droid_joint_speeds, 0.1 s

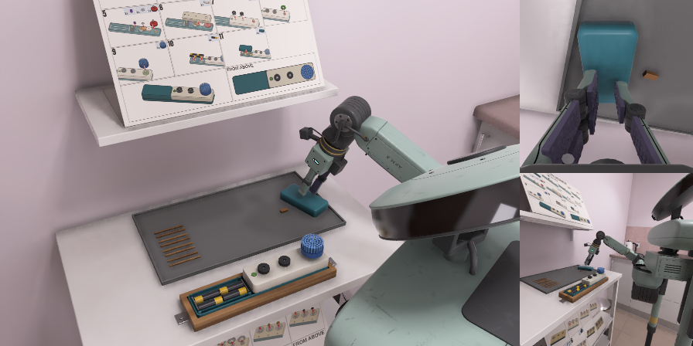R joints 99 98 -60 103 -78 94 9, 614 -330 922, 38 0 -92, -1 100 0, 18. Torso joints 495. Base. Camera 38 475 1611, 56 -62 -55, -73 -68 1

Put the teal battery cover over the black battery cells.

[0.00, 0.00, 0.00, 0.00, 0.00, 0.00, 0.00, 0.51, 0.000, 0.000, 0.000, 0.00]
